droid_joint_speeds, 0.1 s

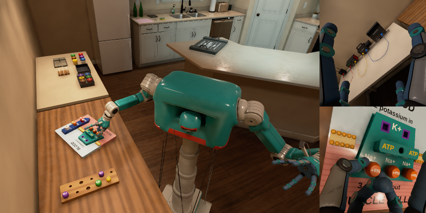R joints -43 26 32 125 30 -66 117, 166 -598 919, 39 -35 -85, -69 -72 -2, 20, tips 0 -17 124, 94 0 110, 0 17 124, 17 0 79. L joints -14 37 61 123 -63 82 -129, 289 462 1253, 75 -65 -14, -66 -75 -3, 126, tips 0 73 123, 73 0 123, 0 -73 123, -73 0 123. Torso joints 585. Base. Camera 962 237 1904, -74 -35 -57, -45 89 3

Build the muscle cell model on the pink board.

[0.02, -0.04, -0.05, -0.07, -0.06, 0.07, -0.03, 0.96, 0.000, 0.000, 0.000, 0.000, 0.000, 0.000, 0.000, 0.000, 0.000, 0.000, 0.000, 0.000, 0.00, 0.00, 0.00, 0.00, 0.00, 0.00, 0.00, 0.00, 0.000, 0.000, 0.000, 0.000, 0.000, 0.000, 0.000, 0.000, 0.000, 0.000, 0.000, 0.000, 0.000, 0.000, 0.000, 0.00]
